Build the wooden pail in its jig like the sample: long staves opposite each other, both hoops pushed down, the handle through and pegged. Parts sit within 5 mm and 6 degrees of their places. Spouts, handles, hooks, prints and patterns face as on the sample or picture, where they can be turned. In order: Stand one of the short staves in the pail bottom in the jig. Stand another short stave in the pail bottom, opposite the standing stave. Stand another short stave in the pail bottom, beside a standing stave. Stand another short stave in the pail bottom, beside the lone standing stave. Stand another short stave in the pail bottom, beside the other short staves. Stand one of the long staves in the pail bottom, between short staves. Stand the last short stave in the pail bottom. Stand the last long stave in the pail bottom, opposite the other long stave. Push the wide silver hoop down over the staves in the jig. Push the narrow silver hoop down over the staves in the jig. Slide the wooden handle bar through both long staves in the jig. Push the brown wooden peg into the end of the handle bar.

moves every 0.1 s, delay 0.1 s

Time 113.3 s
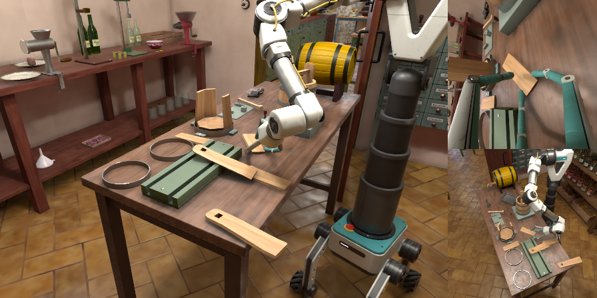C527 R529624499484561577505579439045t500474698i527512699m472512699e537523516

R501496500496500500500
R500490503492500499500
R499483506486499497500
R499476509481499496500t500507499i484495497m516495496
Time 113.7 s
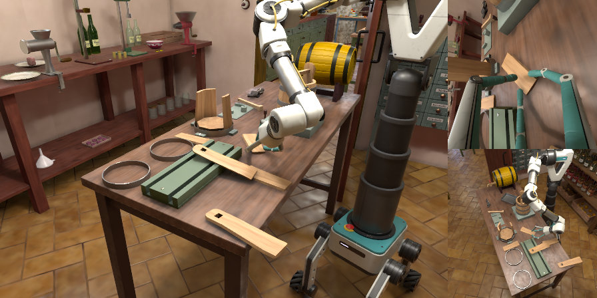C527 R529624499484564576505577436029t500481696i520507697m480508697e536522517

R500471512477499495500t500509499m509495498
R500469513475499495500t500494503i511507505m489506505
R499468515475499495500
R499470516475499495500e489470582
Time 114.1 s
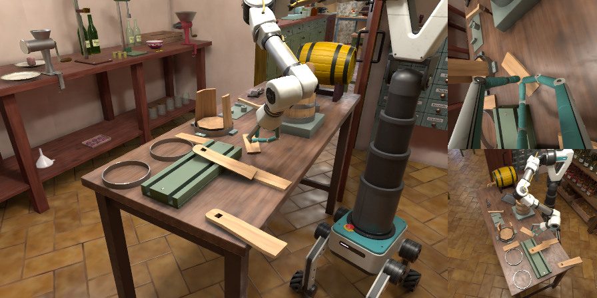C527 R529617501487581557510558419021t500481698i514508698m487508698e527510542

R499471518475499495500t500498501
R499472519475499495500
R499474521475499494500
R498476522474499494500
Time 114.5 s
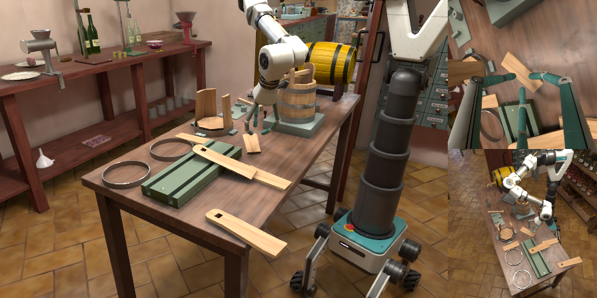C527 R528610505490593536513537408034t500477700i520512699m480511700e525503561

R497478524474500495500
R497480525474500495500
R497481526475500495500
R498483527475499495500
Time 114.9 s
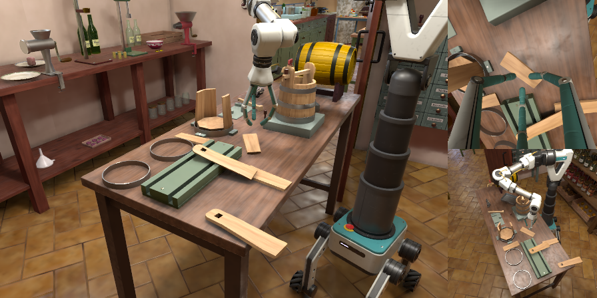C527 R527603511497600506515507401034t500477700i520512699m480511700e534499595

R497486528475499495500
R497489529474499495500
R497491529475500495500
R497493529475500495500
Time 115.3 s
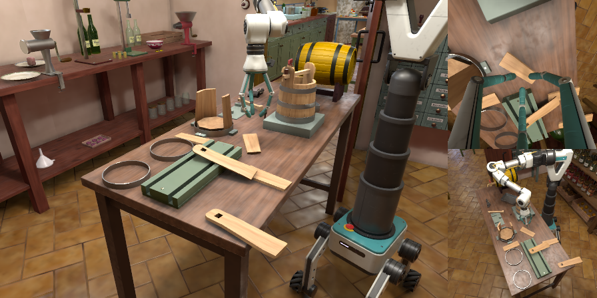C527 R526600516502599483516483403034t500477700i520512699m480511700e545498613

R497494527477500496500
R497495524479500497500e544498537
R498495521482500498500
R498494517485501498500
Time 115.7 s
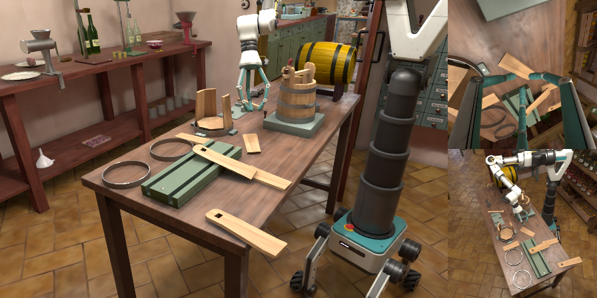C527 R525597523507591459515459410034t500477700i520512699m480511700e560496628

R499492514488501498500
R499492511490501499500
R500492507493500499500
R501494504
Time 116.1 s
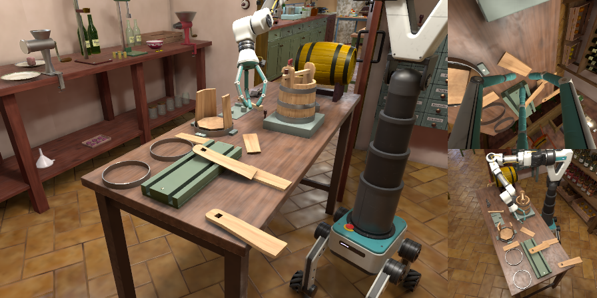C527 R525595528508584446513446417034t500477700i520512699m480511700e568497634

R501496502
hold
hold
hold
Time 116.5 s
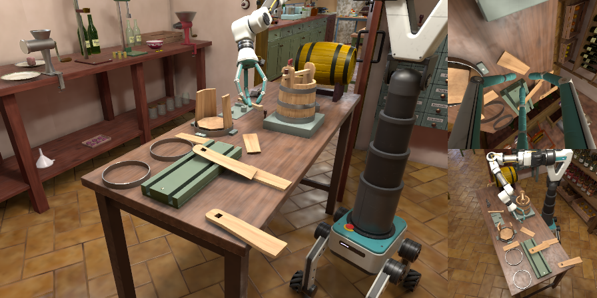C527 R524594529509582443513443419034t500477700i520512699m480511700e570497636

R502500498503500500500t500497500i503501500m497502500
R502502495507500500500t500492500i507504500m493504500
R502505491514500501500t500487500i511506500m489507500
R502507488520501501500t500485500i514508500m486508500
R502509486524501502500t500487500i512507500m488507500
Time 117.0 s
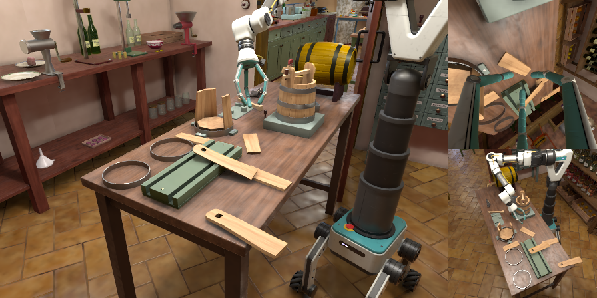C527 R525595528509586450513449415056t500465700i529517699m471517700e565496632

R502510485525502502500
R501510485525502502500
R501510485526502502500
R501511485526501502500
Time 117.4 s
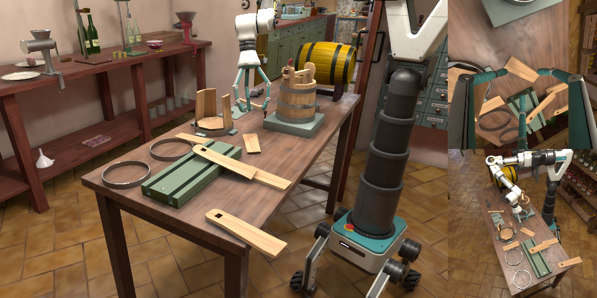C527 R525599525507596474512473404077t500455700i539522699m461522700e552497621

R501511484526501503500
R501512484526501503500
R502512484526501503500e459505435
R502512485526501502500
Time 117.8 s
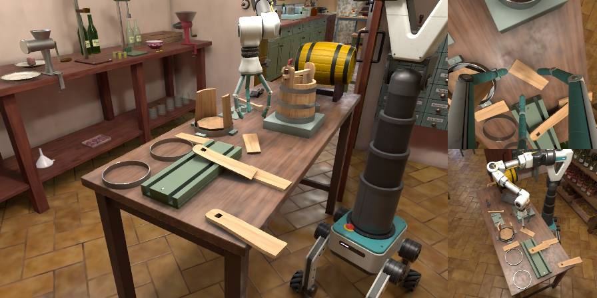C527 R524604522505600501511500401077t500455700i539522699m461523700e538500603

R502512485526501502500
R501513486526501502500
R501513485526502502500
R502514486526502502500
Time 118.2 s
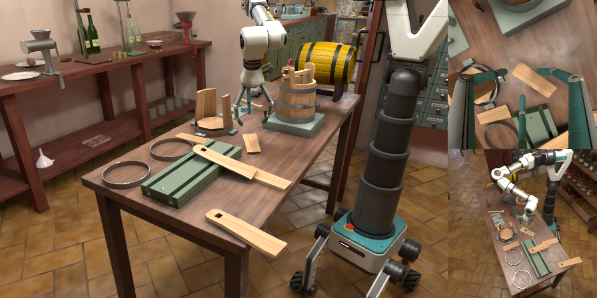C527 R524608520503596528510528404077t500455700i539522699m461523700e529502580

R502514485526501502500
R502515485526501502500
R502514485525501502500
R502512488522501502500
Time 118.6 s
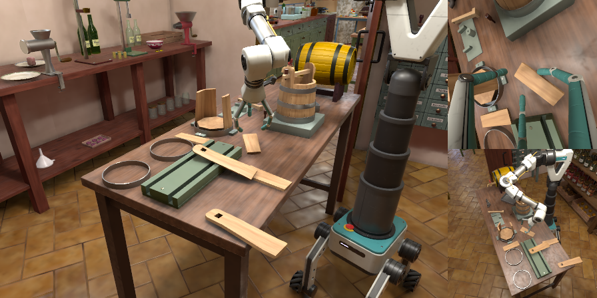C527 R524612517502585553508553416077t500455700i539522699m461523700e526507556

R502509491517501502500
R502505495511500501500
hold
hold
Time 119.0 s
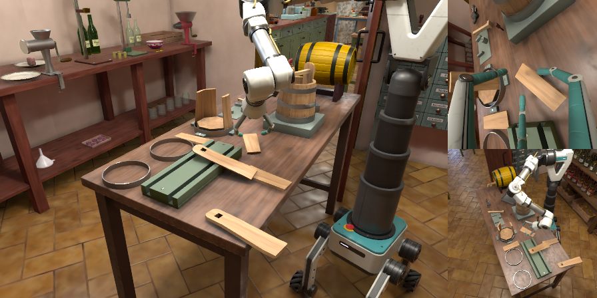C527 R524614515502574567506567426077t500455700i539522699m461523700e527511545

hold
hold
R502506500
R502513500
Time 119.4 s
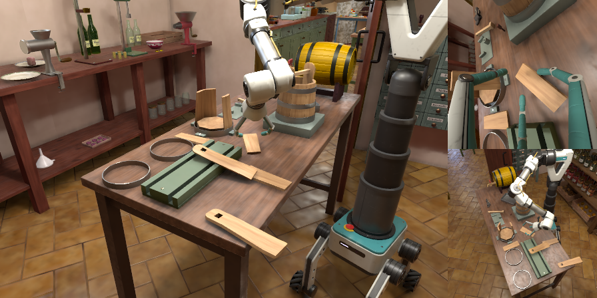C527 R524615515501573568506568427077t500455700i539522699m461523700e527512543

R502521500
R501523500
R501520499e503510493
R502514499t500503500i498499500m502498500e502505494
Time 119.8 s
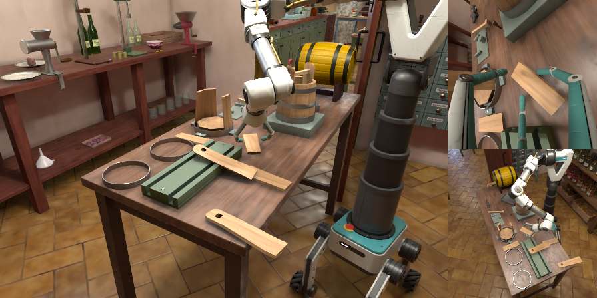C527 R524620515502573569506568427077t500455700i539522699m461523700e528515542

R502509499t500509500i493496500m507496500e501502495
R502504498t500512500i490494500m511494500e501502497
R501503497t500512500i490494500m511494500
R502502497t500503499i497498499m504498499
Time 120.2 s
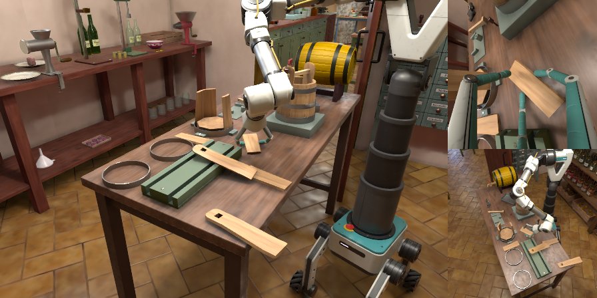C527 R525624515501573568506568427056t500468700i531517700m470517700e528516540

Rt500504498i492497498m508496498
R502500499500499501500t500506498i488495497m512495497
R503499499500496501500
R506499500500492500500
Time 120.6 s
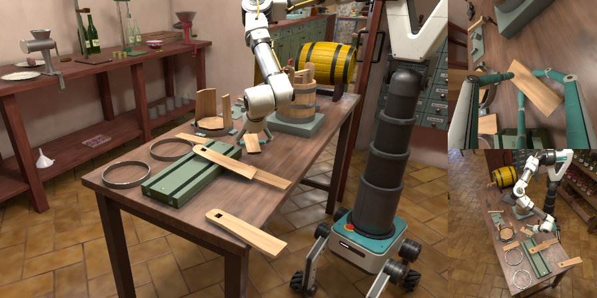C527 R525624514501573568507568427049t500474698i530514699m470514699e529517539

R509499500500485500500
R512499500500480500500
R514498501500476500500
R515498501500475500500
